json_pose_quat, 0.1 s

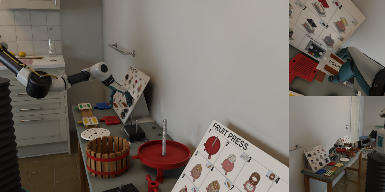R 461 -613 128, 0 0 -100, 76 -65 0, 76, tips 15 2 125, 21 93 126, 4 93 125, -13 93 121, -28 91 109. Base. Camera -720 -1501 596, 82 51 -27, 53 -85 1
{"arm": {"position": [0.461, -0.613, 0.128], "rotation": [0.002, -0.908, -0.419, 0.001], "gripper": 0.076, "thumb": [0.015, 0.002, 0.125], "index": [0.021, 0.093, 0.126], "middle": [0.004, 0.093, 0.125], "ring": [-0.013, 0.093, 0.121], "little": [-0.028, 0.091, 0.109]}, "base": [0.000, 0.000, 0.000]}

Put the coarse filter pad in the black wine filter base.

{"arm": {"position": [0.444, -0.664, 0.136], "rotation": [0.000, -0.908, -0.418, 0.000], "gripper": 0.061, "thumb": [0.015, 0.013, 0.126], "index": [0.021, 0.087, 0.126], "middle": [0.004, 0.090, 0.125], "ring": [-0.012, 0.091, 0.122], "little": [-0.027, 0.092, 0.109]}}
